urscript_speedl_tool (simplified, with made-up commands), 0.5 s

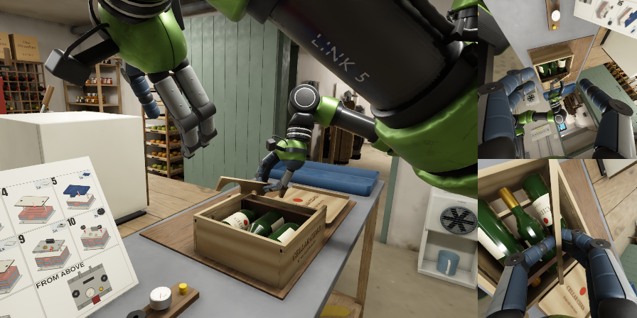R 74 235 713, -52 83 20, -42 -46 79, 3, tips 0 -10 145, 12 10 146, -12 9 146. L -80 37 342, 7 80 60, -72 -38 59, 70, tips 0 44 145, 12 -43 147, -12 -43 147. Base. Camera 408, 0 23 97, 100 -2 0

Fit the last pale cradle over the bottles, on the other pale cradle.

right: speedl(in_tool([0.085, -0.092, -0.007, 0.19, -0.57, 1.23]), a=5)
right: rq_move(255)
right: set_thumb([0.000, 0.000, 0.000])
right: set_index([0.000, 0.000, 0.000])
right: set_middle([0.000, 0.000, 0.000])
left: speedl(in_tool([0.000, 0.000, 0.000, 0.00, 0.00, 0.00]), a=5)
left: rq_move(113)
left: set_thumb([0.000, 0.000, 0.000])
left: set_index([0.000, 0.000, 0.000])
left: set_middle([0.000, 0.000, 0.000])
set_base([0.000, 0.000, 0.000])
